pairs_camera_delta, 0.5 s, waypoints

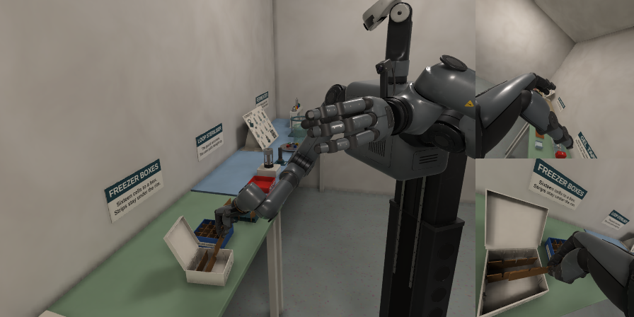R -55 268 1150, -12 94 32, -60 -33 73, 0, tips 16 39 123, 24 50 124, 6 45 63, -14 43 56. L 116 -54 498, -97 20 14, 12 -10 99, 96, tips 17 13 122, 29 -106 123, 6 -107 125, -18 -107 121. Camera 757, -7 -94 -33

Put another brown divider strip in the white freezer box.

R: position x=-8 y=+31 z=-25 rotation rx=+1.3 ry=+0.5 rz=-4.4 thumb thumb_x=+4 thumb_y=+14 thumb_z=-5 index index_x=-1 index_y=-12 index_z=-5 middle middle_x=+0 middle_y=+0 middle_z=+0 ring ring_x=+0 ring_y=+0 ring_z=+0 | L: position x=+0 y=+0 z=+0
